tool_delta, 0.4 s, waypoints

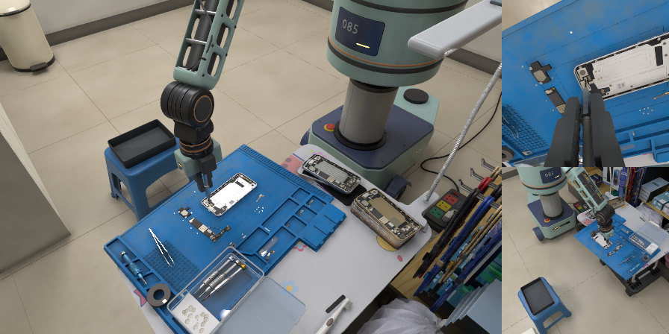R -110 604 516, 5 100 -8, 80 0 60, 10. Camera 1083, -1 71 70, 100 1 0

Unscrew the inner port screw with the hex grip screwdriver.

R500498503493500423490
